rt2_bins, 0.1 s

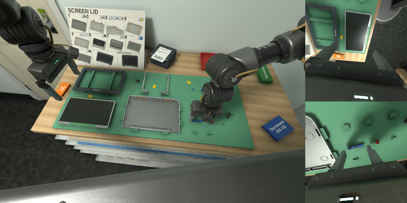R 362 -248 48, 0 0 -100, -23 -97 0, 62. L 477 250 234, 0 0 -100, -94 34 0, 110. Base. Head -7 58. Camera 119 -8 628, 53 -7 -85, -13 -99 0

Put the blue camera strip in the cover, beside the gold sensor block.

0 128 128 124 128 128 128 110 128 128 128 128 128 128 0 128 128 128 128 128
